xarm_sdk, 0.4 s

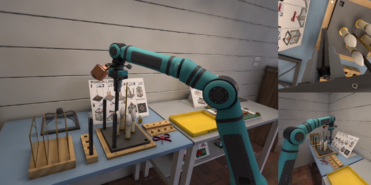R 828 196 262, 0 0 -100, -97 -26 0, 16. Base. Camera 78 728 555, 69 -65 -31, -67 -74 7
arm.set_servo_cartesian([828.0, 196.0, 261.7, -179.9, 0.2, -74.8])
arm.set_gripper_position(122)
base.move(0.0, 0.0, 0.0)

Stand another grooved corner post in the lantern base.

arm.set_servo_cartesian([776.4, 119.5, 235.3, -179.8, -0.1, -101.9])
arm.set_gripper_position(0)
